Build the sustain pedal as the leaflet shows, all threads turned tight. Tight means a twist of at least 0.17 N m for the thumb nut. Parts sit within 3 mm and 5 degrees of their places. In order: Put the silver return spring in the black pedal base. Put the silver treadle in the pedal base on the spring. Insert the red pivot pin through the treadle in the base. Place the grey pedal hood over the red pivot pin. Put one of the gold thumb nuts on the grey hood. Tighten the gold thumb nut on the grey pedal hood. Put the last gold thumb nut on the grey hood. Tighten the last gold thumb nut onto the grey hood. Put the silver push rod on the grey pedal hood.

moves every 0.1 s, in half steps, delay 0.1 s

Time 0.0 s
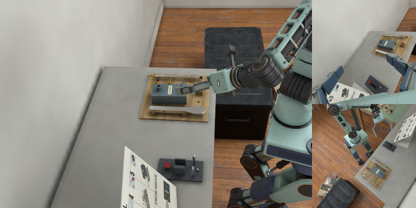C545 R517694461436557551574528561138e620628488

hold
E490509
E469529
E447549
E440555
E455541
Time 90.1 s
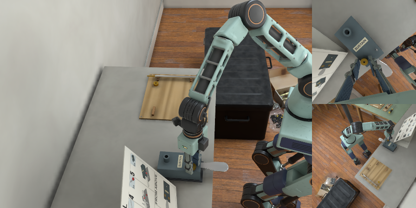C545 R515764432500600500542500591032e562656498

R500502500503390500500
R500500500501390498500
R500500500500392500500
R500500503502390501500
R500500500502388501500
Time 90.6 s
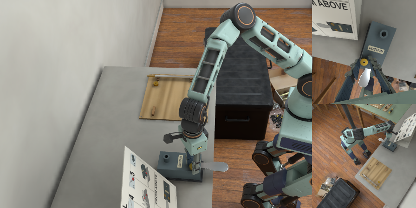C545 R515764433500600500442500582032e557663505

R500502500501390498500
R500502500501392498500e478540524
R500500500502390501500
R499500502502388501500
R500500500502390501500
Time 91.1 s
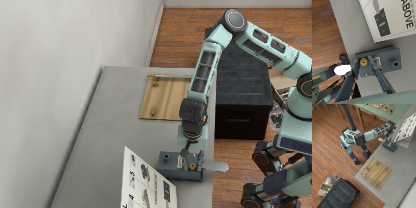C545 R515764433500600500400500491032e552673510

R500502500500388500500
R502500501501390498500e486538514
R500500500503390500500
R500500500502390501500
R500500500502390501500
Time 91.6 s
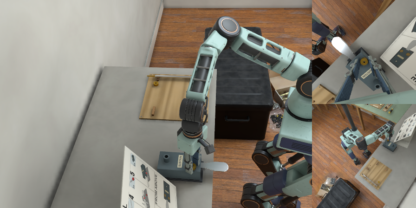C545 R515764432500600500458500409032e548682514

R499502502502390501500e488534508
R500500500501398498500
R500500500501436498500
R501500498500478500500
hold
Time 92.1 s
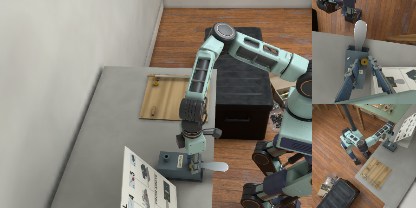C545 R515764432500600500527500404032e546688515

hold
R500500500500548500485
R500500500500594500500e507478495
R500500500500608500500
R499500502498610499500
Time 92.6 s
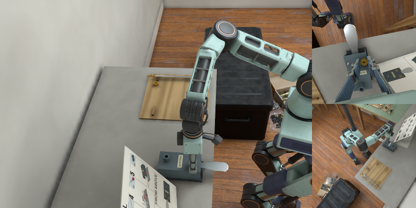C545 R515764432500600500473500404023e548684514

R499500502498610499500
R499500502500612500492e512470492
R499500502500612500500
R499500502499610502500
R500500500499612502500
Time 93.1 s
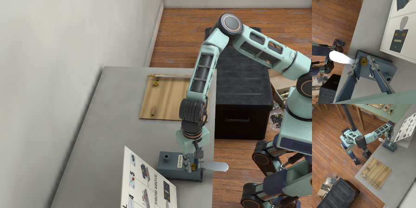C545 R515764432500600500403500476023e551675511

R500500500500610500500e514468486
R500500500498612499500
R500500500498610499500
R498500499500610500500
R498500499500610500504
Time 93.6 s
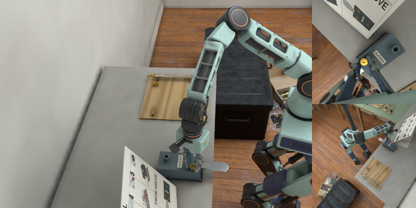C545 R515764433501600500431500572023e555666506

R498500499499610502500
R498500499499612502500
R498500499500610500500e517474475
R498500499498612499500
R498500499498610499500
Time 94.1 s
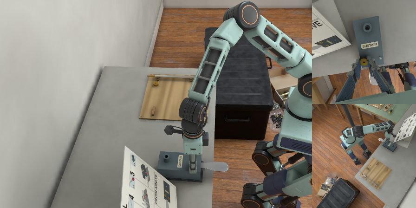C545 R515764433501600500538500592023e561657499

R498500499500610500500
R498500499500610500500
R498500499499610502500
R498500499499610502500
R498500499500594500510
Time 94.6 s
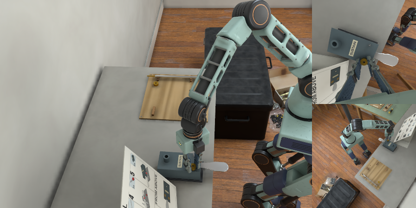C545 R515764433500600500599500515023e566651490

R498500499500516500509
R498500499500434500500
R502502501502398501500
R502500501502388501500
R502500501502388501500e478528537
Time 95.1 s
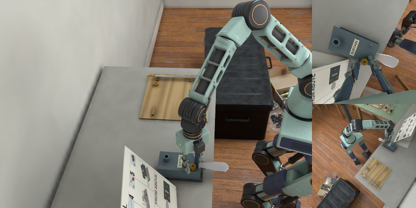C545 R515764433500600500568500573032e564653494

R500500500502388501500
R500502500502390501500
R500500500503390500500
R499500502501390498500
R500502500500392500500
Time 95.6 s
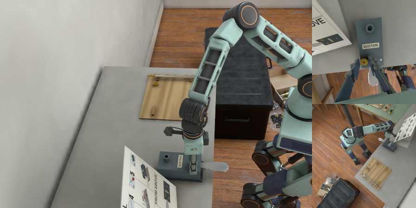C545 R515764432500600500470500595032e558661502

R502502501502392501500
R502500501502390501500
R500500500500388500500
R500500500501390498500e477540522
R500500500503390500500
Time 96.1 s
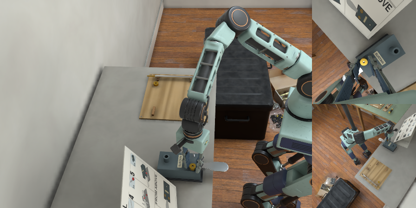C545 R515764433500600500403500522032e553670509

R500502500502390501500
R500502500502390501500
R500500500500390500500
R500500500501390498500e486538514
R499500502502390501500
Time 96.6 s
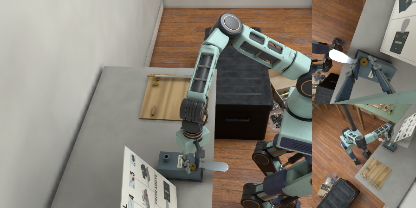C545 R515764432500600500432500427032e549679513

R500500500502388501500
R500500500502388501500
R500502500503390500500e488534506
R500500500503406500485
R500500500500484500500
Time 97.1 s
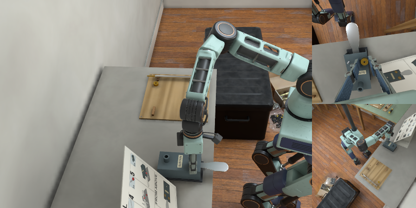C545 R515764432500600500516500401028e546687515

R500500500500566500500
R499500502500604500500e508474493
R499500502498610499500
R500500500498612499493
R500500500500614500504
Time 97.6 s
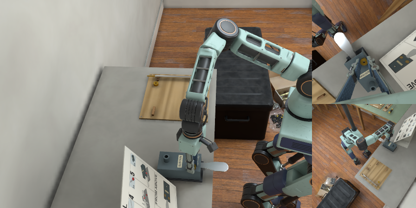C545 R515764432500600500437500423022e548681513

R500500500499612502500e513468490
R500500500499610502500
R500500500497610500500
R500500500498612499500
R498500499500610500500
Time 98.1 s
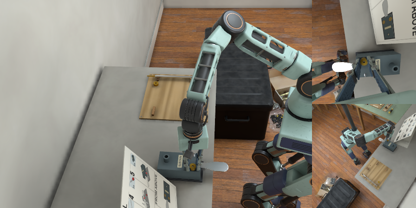C545 R515764433500600500404501527023e552672510

R498500499500610500500e515470481
R498500499499612502500
R498500499499610502500
R498500499500610500500
R498500499498612499500
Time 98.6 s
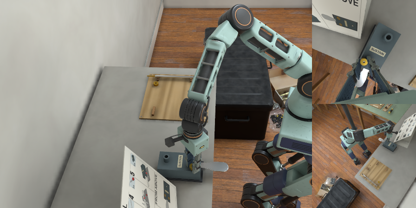C545 R515764433500600500466500594023e557663504

R498500499497610500500
R498500499499610502500
R498500499500610500500
R498500499498610499500e516478474
R498500499497612500500
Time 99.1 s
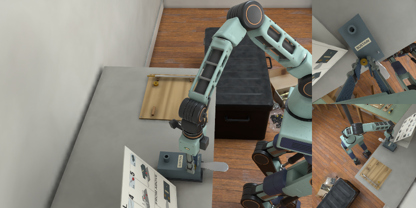C545 R515764433500600500565500576023e563655496

R498500499499610502500
R498500499500610500500
R498500499498602499500
R498500499500562500500
R500500497500522500500
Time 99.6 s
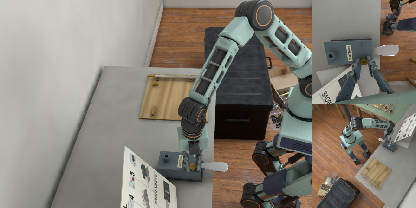C545 R515764433500600500600500497023e567650489

hold
hold
R498500499500452500510
R498500499502406501509
R500502500502388501500
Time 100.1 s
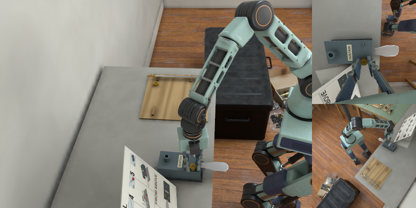C545 R514764432500600500596500529030e566651491

R503502500500388500500
R500502503500388500500e477528538
R499502502502388501500
R500502500502390501500
R502502501502390501500
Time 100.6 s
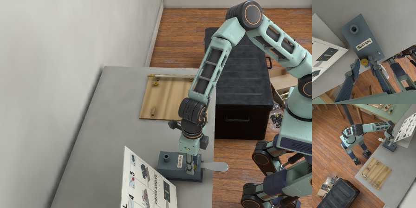C545 R515764432500600500522500598032e560658500

R499502502502390501500
R500502500502388501500
R500502500502390501500e477538528
R500502500502388501500
R500502503501392498500
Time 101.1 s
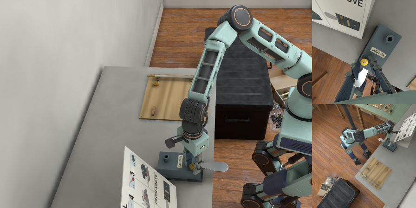C545 R515764432500600500420500560032e555667507

R502502501503390500500
R499502502502390501500
R499502502502388501500
R500502500502390501500
R500502500502390501500e483538515
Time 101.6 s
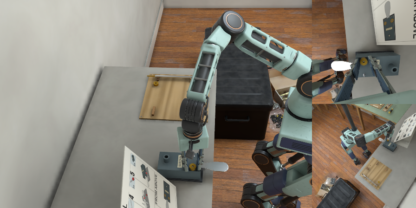C545 R515764432500600500404500471032e551676512

R502502501503388500500
R500502503503388500500
R500502500502390501500
R500502500502390501500e488534508
R500502500503390500500
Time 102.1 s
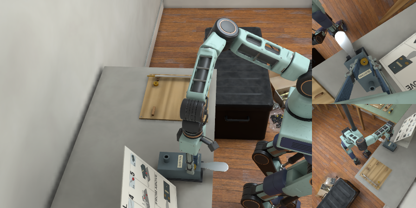C545 R515764433500600500477500403032e547685515

R500502500503404500485
R498502499500482500500
R498502499499564502500
R499502502499604502500e510476498
R499502502498614499500
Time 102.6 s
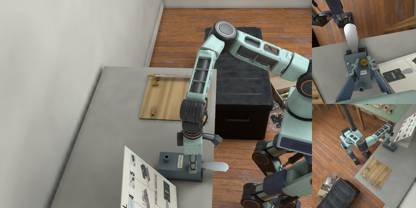C545 R515764432500600500473500404023e547685514

R499502502498612499500
R499502502499612502493
R500502500499612502504e512470492
R500502500500612500500
R500502500497612500500
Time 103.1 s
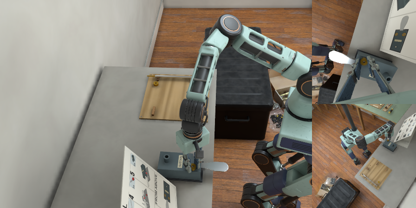C545 R515764432500600500401500486023e550676512

R500502500499612502500
R498502499500610500500
R498502499500612500500e514470483
R498502499499610502500
R498502499499610502500
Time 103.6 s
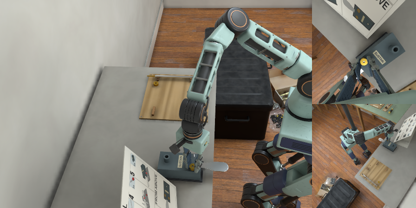C545 R515764433500600500438500579023e555667507

R498502499499610502500
R498502499497610500500
R498502499497612500500
R498502499500612500500
R498502499500610500500
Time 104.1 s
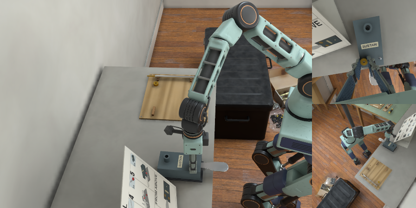C545 R515764433500600500527500596023e560658500

R498502499500608500500
R500502497497580500500
R500504497499554502490
R500504497500540500500
R500504497500538500500e504498495
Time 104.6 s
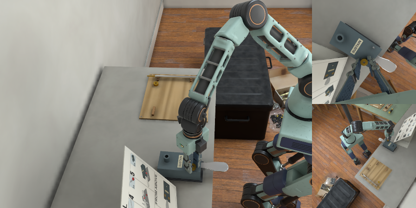C545 R515764433500600501582500557024e564653494

R500504497499536502500
R500504497497542500500
R501504496497566500500
R501504496500586500500
R501504496500562500500
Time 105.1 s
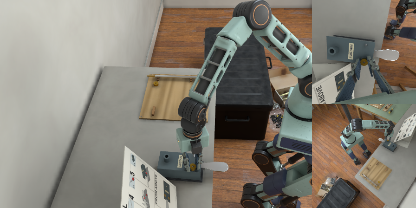C545 R515764433500600500600500506024e566651490

R500500500500476500500
R499500502
hold
hold
hold
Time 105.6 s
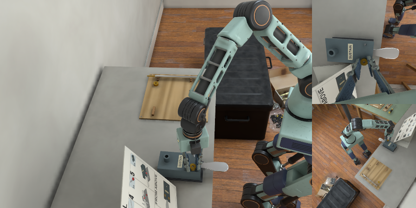C545 R515764433501600500599499517023e566651491

R500500500500506500500
R500500500500512500500
R500500500500516500500
R500500500500516500500
R500500500499512502500
R498500499499508502500
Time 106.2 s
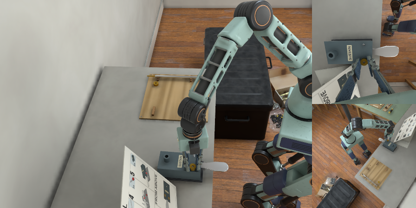C545 R515764433501600500600499507023e567651490

R498500499500506500500
R498500499500506500500
R498500499500506500500
R498500499499506502500
R498500499499510502500
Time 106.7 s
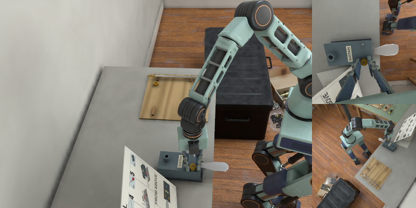C545 R515764433501600500600499502024e567650490

R498500499500514500500
R498500499500516500500
R500500500499516502500
R500500500499512502500
R500500500500508500500
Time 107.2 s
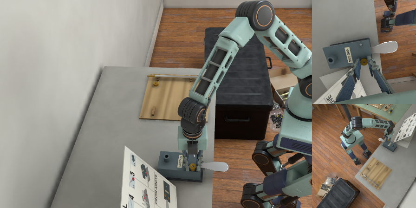C545 R515764433500600500600500490024e567650489

hold
R500500500500506500500
R500500500500506500500
R500500500500506500500
hold
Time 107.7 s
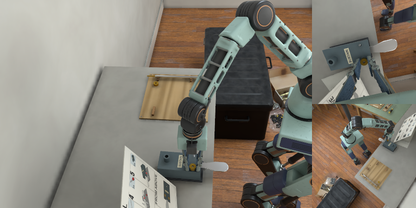C545 R515764433501600500599499486024e567650488

hold
R500500500500500500512
hold
hold
R500502500
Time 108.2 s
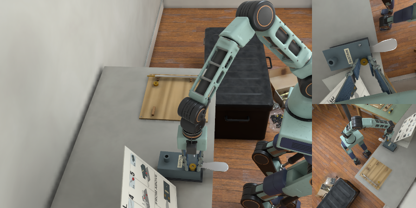C545 R515764433501600500599499485036e567650488

hold
hold
R500480500
R500460503
R500444510500498503500
R495440522500494500500
